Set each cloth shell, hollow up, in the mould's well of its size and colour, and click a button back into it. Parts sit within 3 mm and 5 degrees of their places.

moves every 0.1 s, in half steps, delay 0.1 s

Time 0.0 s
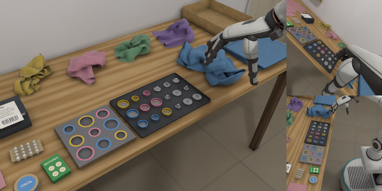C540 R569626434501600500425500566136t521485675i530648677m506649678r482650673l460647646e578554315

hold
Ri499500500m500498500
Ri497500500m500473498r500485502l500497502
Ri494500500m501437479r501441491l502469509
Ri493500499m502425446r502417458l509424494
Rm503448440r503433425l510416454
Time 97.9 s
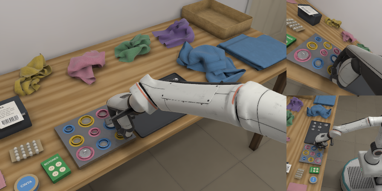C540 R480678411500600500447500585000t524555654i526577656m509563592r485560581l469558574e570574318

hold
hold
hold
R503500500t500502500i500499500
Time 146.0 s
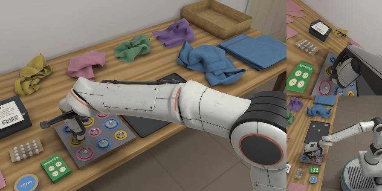C540 R443674404500600500449500586000t525555654i526577657m510563592r485559582l469559574e550579327

hold
hold
hold
R506498501
R506500501500502500500
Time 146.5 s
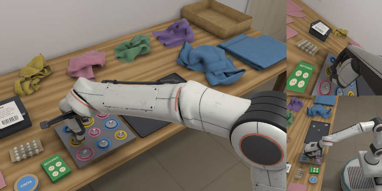C540 R443674404500600500449500586000t525555654i526577657m510563592r485559582l469559574e550579327

hold
hold
hold
R503508500
R503516500
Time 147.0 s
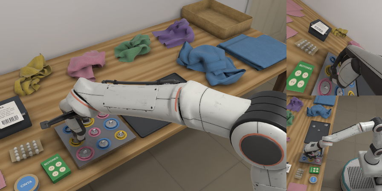C540 R444674404500600500449500586000t525555654i526577657m510563592r485559582l469559574e550579327

R503522500
R503518500
R503514500
R502510499
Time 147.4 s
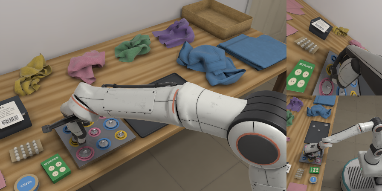C540 R444679404500600500449500586000t525555654i526577657m510563592r485559582l469559574e549580328

hold
hold
hold
hold
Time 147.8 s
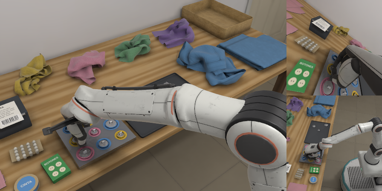C540 R444680404500600500449500586000t525555654i526577657m510563592r485559582l469559574e549580328

R503498500t500503499
R503500500t500501500i500499500
R503498500t500499500i500501500
R502492499t500499500
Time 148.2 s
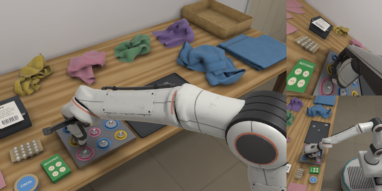C540 R444680404500600500449500586000t524554655i526577657m510563592r485559582l469559574e549580328

R502484499t500498500i500502500
R500476500t500497500i499503500
R497476507t500496500i499504500
R492484513t500498500i499504500m500500503r500499503l500498503
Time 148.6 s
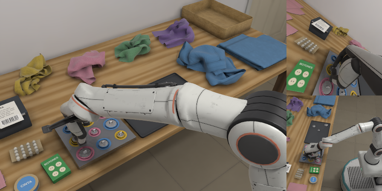C540 R443676404500600500449500586000t524551655i526580657m510563592r485559582l469559574e549580328

R493494515t500499500m499499508r500498506l501497504
R495504511m499500509r500499506l501496505
R497510507r500500505l501499506
R501518502m500500503r500501505
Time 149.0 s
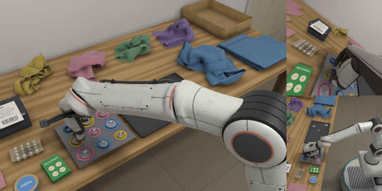C540 R442676407500600500449500586002t524550655i525584657m509562600r486558588l470555579e547581329

R502522499m500500503r500500503l500501504
R502526496m500500503r500500502
R502534496m500500503r500499502
R502542496t501498503
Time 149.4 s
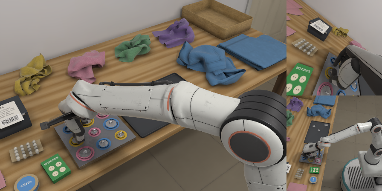C540 R442678407499600500449499586000t523551651i525584657m509562603r486558592l469555584e547581329

R502550496499500498500t502497505
R502556496l501500500
R503554498
Rt504495509
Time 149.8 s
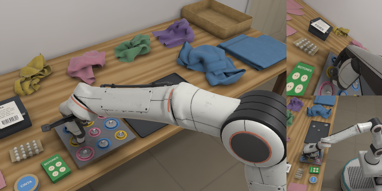C540 R441679406498600500449499586000t522553647i525584657m509561604r486557593l470556584e547581330

R503552500t504494511
Rt505493512
R501548502t505492513
R500528503t506491514
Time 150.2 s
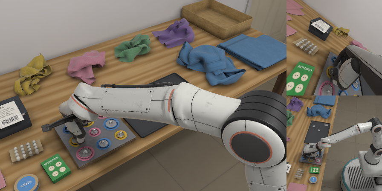C540 R441679406498600500449499586000t522552649i525584657m509561604r486557594l470556584e547581330

R498504504t506491513
R495482503t506490512
R497464502502502499500t505491508
R509458506503508500500
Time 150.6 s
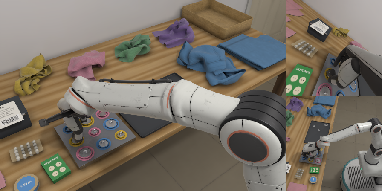C540 R441675407500600499449501586008t528544663i525584657m509561604r486557594l470556584e547581329

R526462516501514502500t498503496
R552476534500520500500t496506492m500501501
R575482550500526500500t496506493
R587488556500528500500
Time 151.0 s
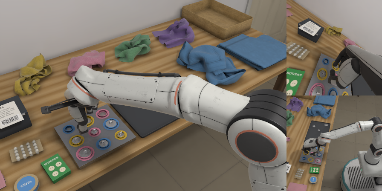C540 R450669414499600500462500593003t525548656i525584657m509562605r486557594l470556584e551579329

R590492556502528499500
R588494555500528497500
R590496556500530497500
R588496558502528499500
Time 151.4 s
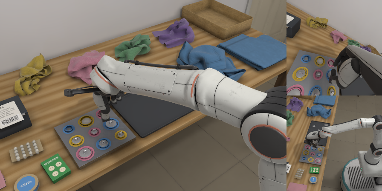C540 R469667427499600500483500599002t525549655i525584657m509562605r486557594l470556584e556578329

R588500558502528499500
R590500556500530497500
R588500555500530497500
R587500556500528497500
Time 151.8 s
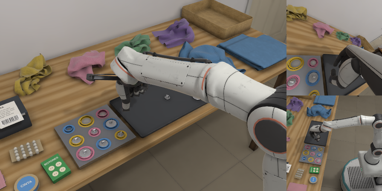C540 R488667440499600500505500600002t525549655i525584657m509562605r486557594l470556584e559578331

R588500558500528497500
R588502558502528499500
R587502556502530499500
R586504554502530499500
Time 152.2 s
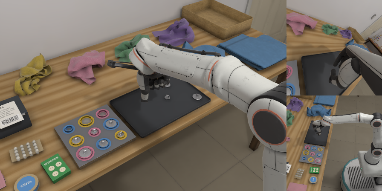C540 R507668452499600499526501597002t525549655i525584657m509562605r486557594l470556584e560579336

R583506554500528497500
R570508546500528497500
R556510536500528497500
R536512523502522499500
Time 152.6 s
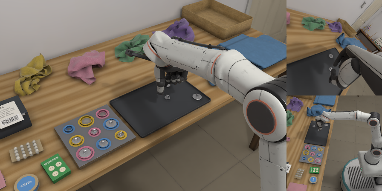C540 R522670462499600499546501589002t525549655i525584657m509562605r486557594l470556584e560581342

R521510512502514499500
R508504504
R503500500500502497500
hold
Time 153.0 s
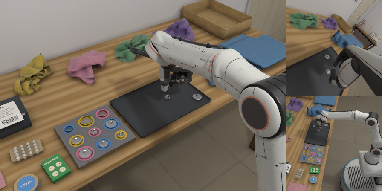C540 R525671464500600500551501586002t525549655i525584657m509562605r486557594l470556584e559582344

hold
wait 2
R499498498
hold
R499498498
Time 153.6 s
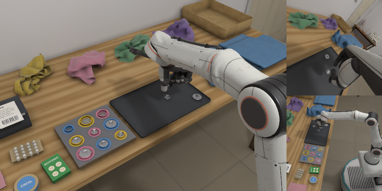C540 R525671464500600499551500586002t525549655i525584657m509562605r486557594l470556584e559582345

hold
hold
hold
R503514498
R503530498
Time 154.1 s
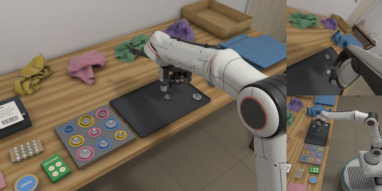C540 R524672464500600500551500586002t525549655i525584657m509562605r486557594l470556584e559582345

R504542499
R503542500
R502536499
R500526497
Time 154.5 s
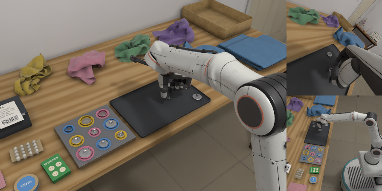C540 R525682464500600499551501586002t525549655i525584657m509562605r486557594l470556584e558583347

R502512499
R502502499
hold
hold
Rt500504500i501494500
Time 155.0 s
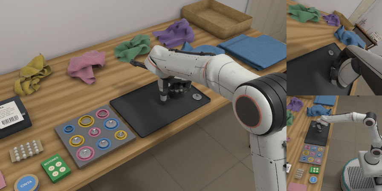C540 R525683464500600499551501586002t525549655i525584657m509562605r486557594l470556584e558584347

hold
Ri501494499
Rt500500499i500498499
Rt500502498i500496497m500500497r500500498l500500498
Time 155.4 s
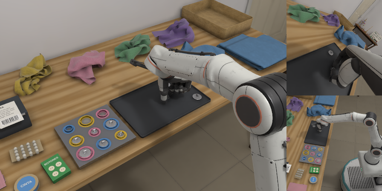C540 R525683464500600499551500586000t525552655i526580658m509562605r486557594l470556584e558584347

Rt500503498i501496497m500499495r500500496l501500496
R502494499t500504498i501495497r500500496l501501496
R502484499m500500495r500500496l501501496
R500468497501496502500m500500495r500500496l501501497
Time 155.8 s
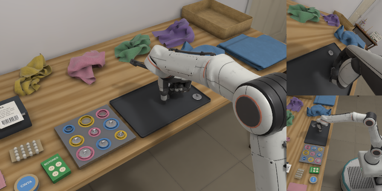C540 R525682464500600499551501586000t524552654i526580657m509561600r486557589l470556580e558583347

R500452497501490502500m500500496r500501496l500501497
R483446490500484500500m500500496r500501496l500501497
R454452477500476500500
R426466462500472500500t501503499m500501497r500501497l500501498
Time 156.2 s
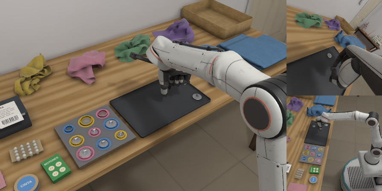C540 R520672462500600500541500591000t524552654i526580657m509562594r486558584l470558576e560581342

R412480452500472500500
R405490450500472500500m500501498r499502498
R402492449500472500500
R402494449500472503500
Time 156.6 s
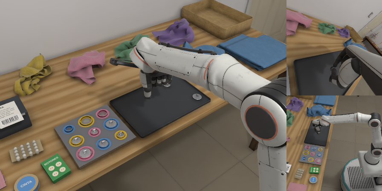C540 R500669452501600500521499598000t525552654i526580657m509563591r486560582l469559574e558580337

R401496448500470503500
R402498449498470501500
R403500451498472501500
R402500449498472504500
